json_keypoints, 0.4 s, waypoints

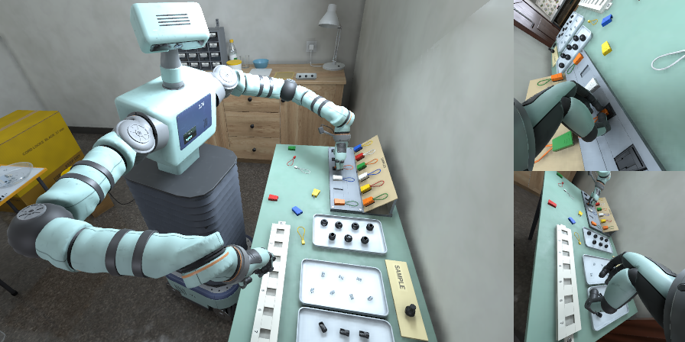R 502 -360 161, 1 0 -100, 50 87 1, 15, tips 14 20 91, 14 59 91, 5 36 62. L 560 266 20, -2 16 -99, -35 92 15, 0, tips 14 -29 90, 16 -46 92, 5 -37 59. Base. Camera 659 -618 688, -37 69 -62, 90 42 -6
{"right": {"points": [501.8, -360.9, 281.2, 493.8, -375.6, 161.1, 511.2, -345.3, 161.3], "thumb": [13.9, 20.0, 90.9], "index": [14.4, 58.5, 91.3], "middle": [5.0, 36.5, 62.1]}, "left": {"points": [561.8, 247.5, 138.8, 556.5, 275.8, 21.8, 563.5, 257.0, 18.7], "thumb": [14.3, -28.6, 90.1], "index": [15.5, -46.3, 91.6], "middle": [5.1, -36.7, 59.0]}, "base": [0.0, 0.0, 0.000]}

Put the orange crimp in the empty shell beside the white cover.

{"right": {"points": [503.3, -362.1, 280.9, 494.0, -376.6, 160.9, 511.5, -346.1, 161.0], "thumb": [13.9, 19.4, 90.9], "middle": [5.0, 36.5, 62.2]}, "left": {"points": [560.8, 246.3, 137.6, 555.6, 274.4, 20.6, 562.5, 255.9, 17.5], "thumb": [14.4, -30.4, 89.5], "index": [15.8, -45.5, 91.1], "middle": [5.0, -36.7, 58.9]}, "base": [0.1, 0.2, 0.000]}
